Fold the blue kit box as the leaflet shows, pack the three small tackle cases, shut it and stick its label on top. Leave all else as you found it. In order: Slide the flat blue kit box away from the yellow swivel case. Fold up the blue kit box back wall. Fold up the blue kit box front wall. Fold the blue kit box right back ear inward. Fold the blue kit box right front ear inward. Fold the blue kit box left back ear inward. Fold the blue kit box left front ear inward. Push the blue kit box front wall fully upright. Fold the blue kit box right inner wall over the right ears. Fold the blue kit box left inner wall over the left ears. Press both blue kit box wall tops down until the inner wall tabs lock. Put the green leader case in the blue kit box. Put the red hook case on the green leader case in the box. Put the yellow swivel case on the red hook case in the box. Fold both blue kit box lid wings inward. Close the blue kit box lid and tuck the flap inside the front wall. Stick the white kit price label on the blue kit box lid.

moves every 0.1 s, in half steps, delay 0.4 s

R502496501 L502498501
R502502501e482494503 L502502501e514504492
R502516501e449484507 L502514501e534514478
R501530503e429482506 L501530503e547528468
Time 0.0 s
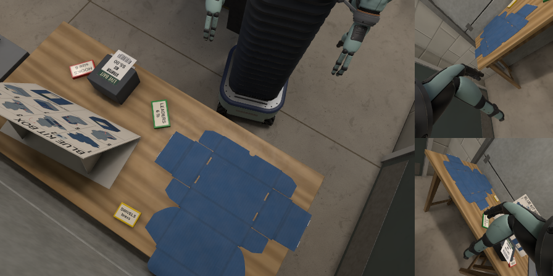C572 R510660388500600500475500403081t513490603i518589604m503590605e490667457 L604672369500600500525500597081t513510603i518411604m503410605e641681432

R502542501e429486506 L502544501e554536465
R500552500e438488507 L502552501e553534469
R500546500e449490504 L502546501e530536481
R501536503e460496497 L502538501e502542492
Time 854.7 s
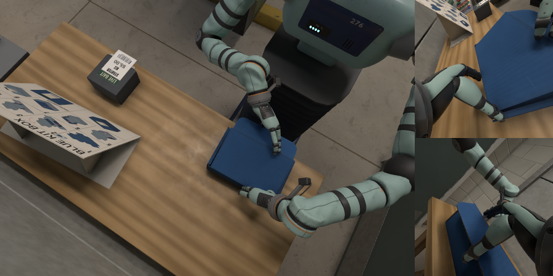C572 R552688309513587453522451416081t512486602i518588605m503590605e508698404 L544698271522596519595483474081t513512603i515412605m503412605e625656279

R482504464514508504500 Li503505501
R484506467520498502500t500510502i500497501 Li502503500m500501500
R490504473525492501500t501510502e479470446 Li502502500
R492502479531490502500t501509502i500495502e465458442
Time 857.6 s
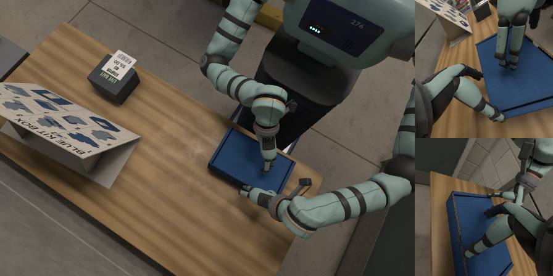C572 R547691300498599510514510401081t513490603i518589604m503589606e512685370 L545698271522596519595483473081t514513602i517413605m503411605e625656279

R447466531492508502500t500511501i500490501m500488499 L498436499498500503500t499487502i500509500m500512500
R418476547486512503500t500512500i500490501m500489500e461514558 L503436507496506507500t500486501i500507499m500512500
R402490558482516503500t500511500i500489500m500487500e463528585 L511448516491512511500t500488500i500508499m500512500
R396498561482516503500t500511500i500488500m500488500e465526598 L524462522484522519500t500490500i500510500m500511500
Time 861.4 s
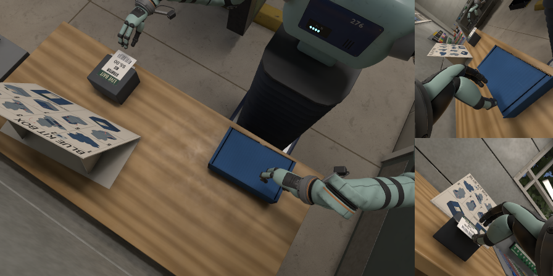C572 R443689389462570439463428441030t513518605i518561606m504560605e532699451 L552681276498600495586500449040t513487605i518435606m503435605e641656276

R487502476497500501500
R492498486
hold
hold
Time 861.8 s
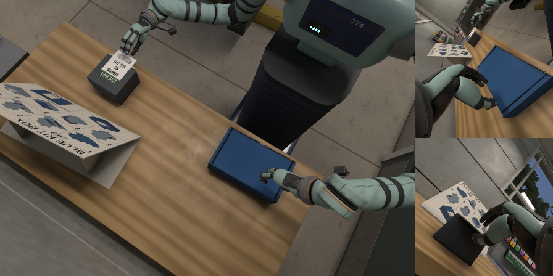C572 R441696386454551427473414457030t513518605i518561606m504560605e536706436 L552681276497600495586500449040t513487605i518435606m503435605e641656276

hold
hold
Rt500503500i500497500m500498500 L502498501
Rt500505500i500494500m500495500
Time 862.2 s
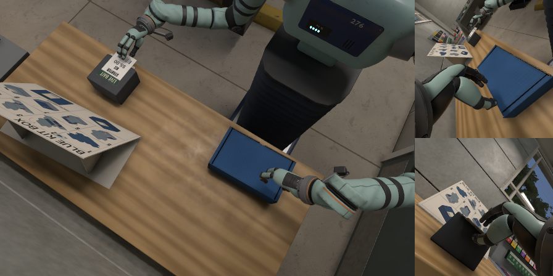C572 R440696383454550427473414458030t513518605i518561606m504560605e535706434 L552681276497600495586500449040t513487605i518435606m503435605e641656276

Rt500505500
Rt500505500i500494500m500495500
Rt500504500i500494500m500495500
Rt500504500i500494500m500495500
Rt500504500i500494500m500495500
Rt499505500i500494500m500495500
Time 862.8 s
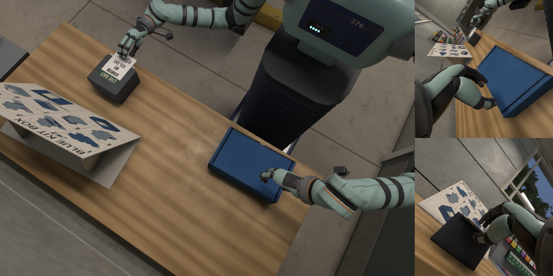C572 R440696383454550427473414458020t513523605i518555606m504556605e535706434 L552681276497600495586500449040t513487605i518435606m503435605e641656276

Rt499505500i500494500m500495500
Rt500505500i500494499m500495500
Rt500505500i500497499m500495500
Rt500502499i500497499m499500500
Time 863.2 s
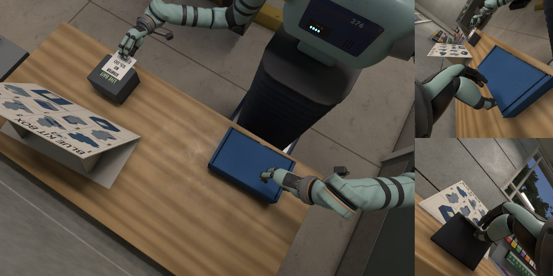C572 R440696383454550427473414458009t513527605i518548606m504550605e535706434 L552681276497600495586500449040t513487605i518435606m503435605e641656276

Rt501511496i499491497m500498498
Rt502521490i498484493m500494496
Rt503525487i498480490m501492495
Rt503523489
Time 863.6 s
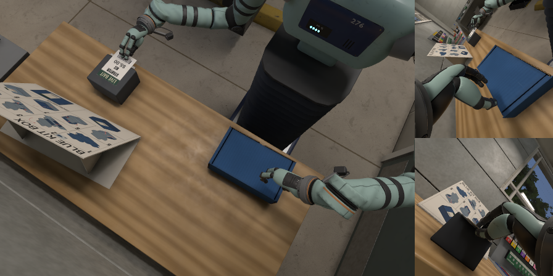C572 R440696383454550427473414458002t513531605i518545606m504545606e535706434 L552681276497600495586500449040t513487605i518435606m503435605e641656276

Rt503522489m501491495
Rm500492496e496490542
R502500501500500500500e489474582
Re483462590
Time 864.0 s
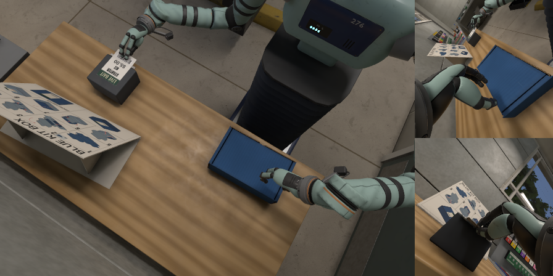C572 R440695383454550427473413458000t513535603i518544606m504545605e534706434 L552681276497600495586500449040t513487605i518435606m503435605e641656276

Re479456583
Re476456572
R504496505500500500500
R507484509499500502500
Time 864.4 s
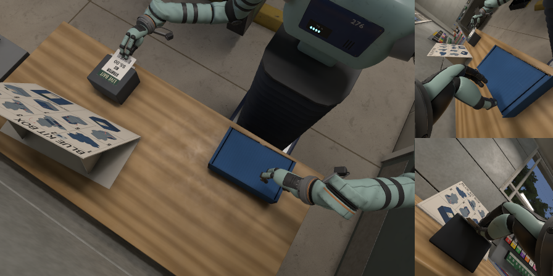C572 R440695383454549426474413459000t512535603i517543606m504544604e532701448 L552681276497600495586500449040t513487605i518435606m503435605e641656276

R510464515496500502500
R514446523495500504500
R515434521495500504500
R513428517496500502500e494470538
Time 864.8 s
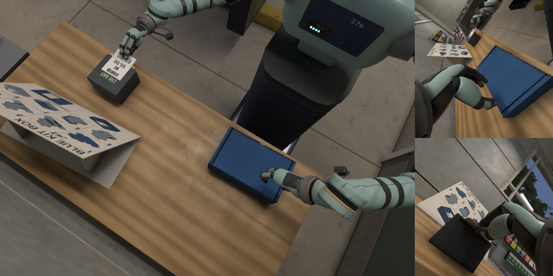C572 R440695383454549426474413459000t512535603i517543606m504544604e530696457 L552681276497600495586500449040t513487605i518435606m503435605e641656276

R511424516496500502500e489462542
R512420512
R526444471499496502500
R543478421500490500500
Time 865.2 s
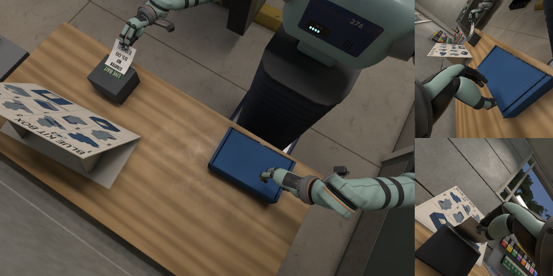C572 R442683387452546425476411462000t512536603i517543605m504544604e531691464 L552681276497600495586500449040t513487605i518435606m503435605e641656276

R551494395500488500500
R552498389500490500500
R554498390501488498500
R555498393503488499500t504520490
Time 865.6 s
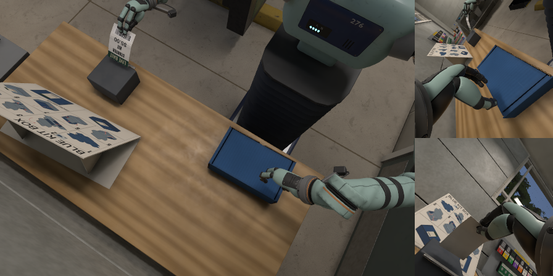C572 R446670384454545423477410462000t512536603i517543605m504544604e526684470 L552681276497600495586500449040t513487605i518435606m503435605e641656276

R554498397502488501500e412464464
R557498401503488499500e420474450
R562498409503490499500e428478445
R570498418502490501500e440486441
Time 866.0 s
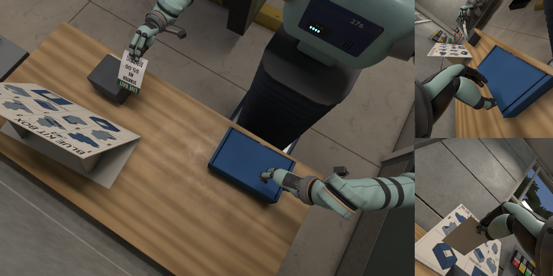C572 R457670359461545420479411459000t512536603i517543605m504544604e511678466 L552681276498600495586500449040t513487605i518435606m503435605e641656276

R577498425500496500500e457506435
R585500432497502501500
R594500440496506502500
R600500446496506502500e516564419
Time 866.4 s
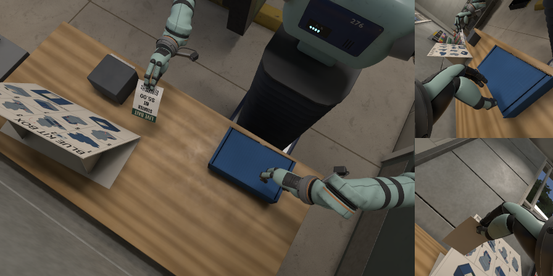C572 R468670340466546418482411457000t512536603i517543605m504544604e498674458 L552681276498600495586500449040t513487605i518435606m503435605e641656276

R601500451497506501500e537572419
R601500456497506501500e554572421
R603500459496504502500e569568423
R603500459496504502500e582562425
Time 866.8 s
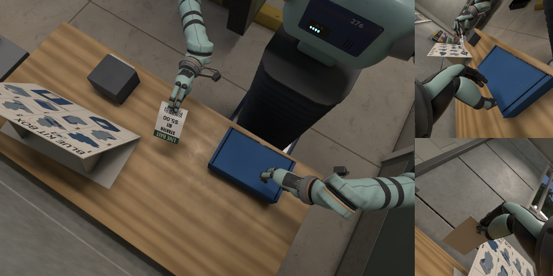C572 R489671323464544418482410460000t512536603i517543605m504544604e495684438 L552681276498600495586500449040t513487605i518435606m503435605e641656276

R602500458496506502500
R602502458496506502500
R599502459496506502500
R596500460496506502500e571514435
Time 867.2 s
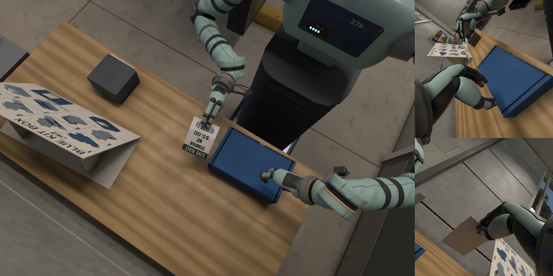C572 R508672313460542418482409463000t512536603i517543605m504544604e506697425 L552681276498600495586500449040t513487605i518435606m503435605e641656276

R566498474e533502452
R525498494e504498481
hold
hold
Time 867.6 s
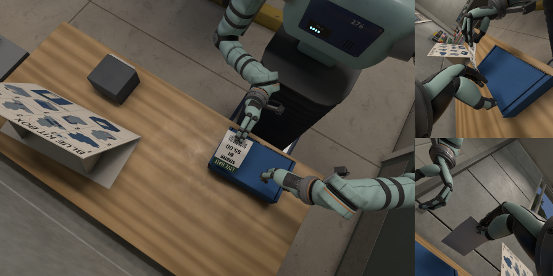C572 R533672302454538420481408467000t512536603i517543605m504544604e530707406 L552681276497600495586500449040t513487605i518435606m503435605e641656276

R498498503t504519491i499481490m500492496
hold
hold
R498498503
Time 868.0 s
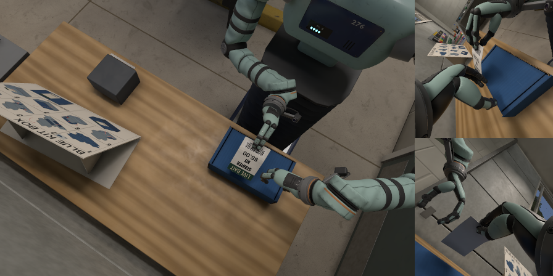C572 R539672300453537420481407467000t512536603i517543605m504544604e531707403 L552681276497600495586500449040t513487605i518435606m503435605e641656276

hold
hold
hold
hold
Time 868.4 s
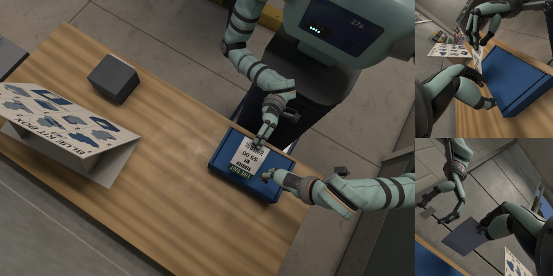C572 R539672300453538420481407467000t512536603i517542605m503544604e531707404 L552681276497600495586500449040t513487605i518435606m503435605e641656276

R500518504500496500500
R499538509498492499500 L497498505
R503542511497494501500 L473502519
R504538512497498501500 L448506532
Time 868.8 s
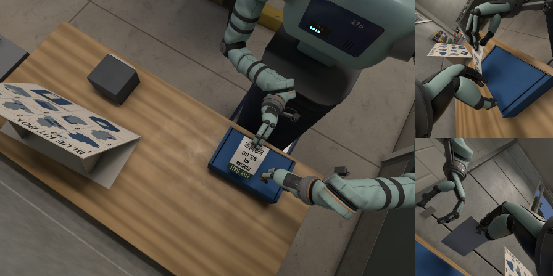C572 R539672300453538420481407467000t512536603i517542605m503544604e531707404 L552681276497600495586500449040t513487605i518435606m503435605e641656276

R505534515 L438508538
R509532517503500499500 L438508538
R508530514505500499500 L441510537
R506526510507500497500 L450514533
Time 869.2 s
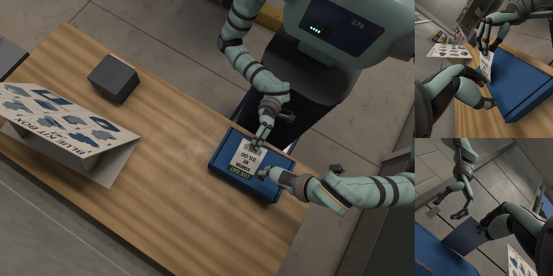C572 R539681302456536418483407468000t512536603i517542605m503544604e528707409 L546682279498600496586500449040t513487605i518435606m503435605e635656277

R503512507 L469526521
R501502503503500499500 L487538511
R502498501 L498536503
L502526504
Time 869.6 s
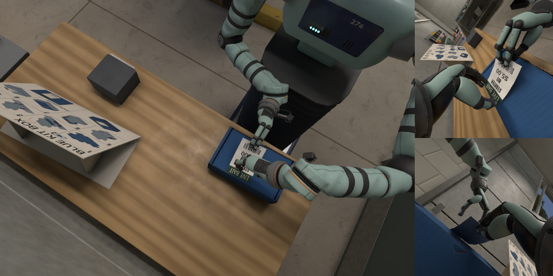C572 R541688304457539419482408466000t512536603i517542605m503544604e528707412 L535685286498600495586499449040t513487605i518435606m503435605e626657279

L503522502
L502520501
L501512503
Lm500499500
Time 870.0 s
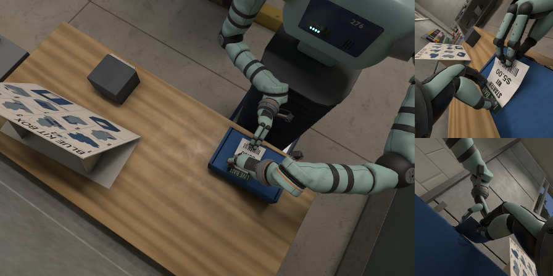C572 R541689305457541419481409464000t512536603i517542605m503544604e529707413 L531693288498600495586500449040t513487605i518435606m503435605e622662282

hold
Li501498500
Rt503515494i499486493m501495497
Rt501505498i500495498m500498499
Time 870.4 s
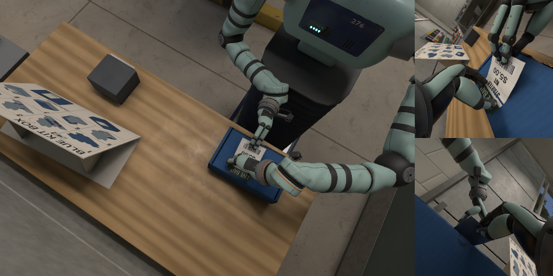C572 R541689305457540419481409464000t512536603i517542605m503544604e529707413 L531695289497600495586500449040t512488605i517436605m503435605e622663282

Rt500499500i500501500m500501500 L503510499i501498500
Rt500499500i499501500 Li501497500
Rt500498500i500502500m500502500 Lt501499499
Rt500498500i500502500m500503500 Li500498501
Rt500494500i500507500m500506500 Lt502499500i500498501
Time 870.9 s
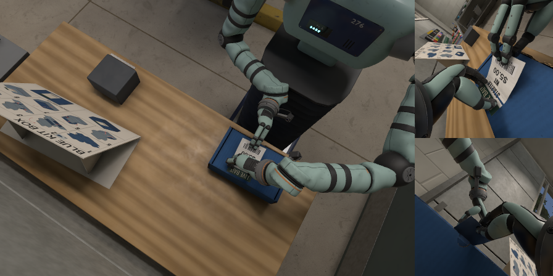C572 R541689305457540419481409464000t512535603i518543605m503544605e529707413 L531695289497600495586500449040t512488605i518435605m504434605e622663282

Rt501491501i500509500m500507501
Rt502490501
Rt502491501
R500498500501500498500t502494500m500502500
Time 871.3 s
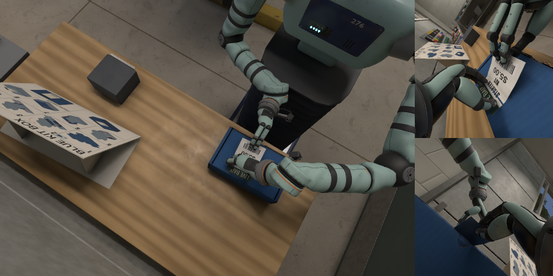C572 R541689305457540419481409464003t511531603i517546605m503548604e529707413 L531695289497600496586501449040t512487604i518435605m504434605e623663282

R501496503509500493500
R501494503518500490500t502499500
R502492504521500489500 Li499497501
R504490505521500489500t502502500
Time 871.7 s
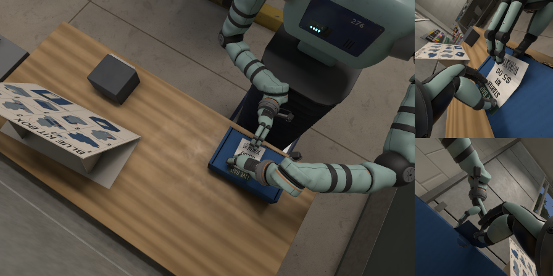C572 R541689305457541420481409464020t512521604i517554605m503553605e529707413 L531695289497600496586501449040t513487604i518435605m504434605e623663282

R507490509520500491500t502503500e508500491
R509490512516500493500t502503500e500498488 Lt501499501i499497500
R506490513514500492500t500504500e498500487
R503492511514500492500t499503500e497500486
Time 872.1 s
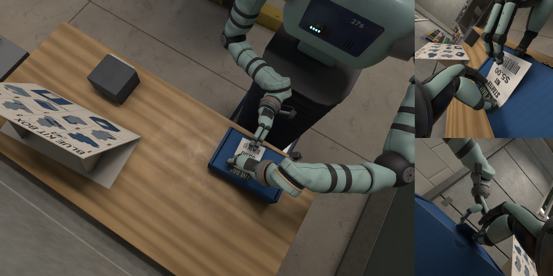C572 R541689305461555427474417451021t513520605i517554605m503554605e532708412 L531695289497600496586501448040t513487604i518435606m504434605e623663282

R509492520509500496500e493498496
R518494532503498499500t499501500e495498516 Lt502500500
R520512540498484499500
R518532544497468501500
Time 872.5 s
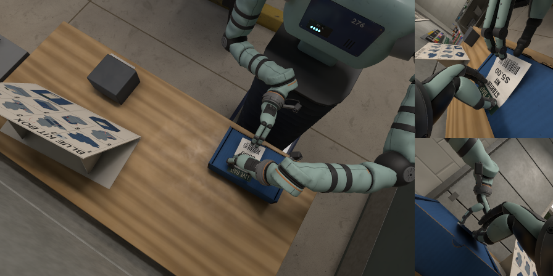C572 R543688308465566433469425442017t514524605i517554605m503554605e532708410 L532695289497600495586500448040t512486605i517434605m504434605e622663282

R516548544496456502500
R513556540496452500500 Lt501501500
R503558518498464499500 Li500498500
R492554493500480500500
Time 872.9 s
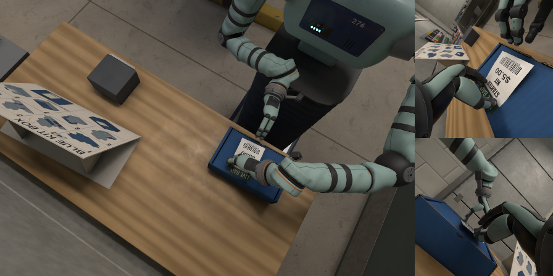C572 R547690315471566431474425439016t513525605i517554605m503554605e528707415 L532695289497600495586500448040t513486605i517434605m504434605e622663283

R490536482
R491518480
R493506489
Lm500501500
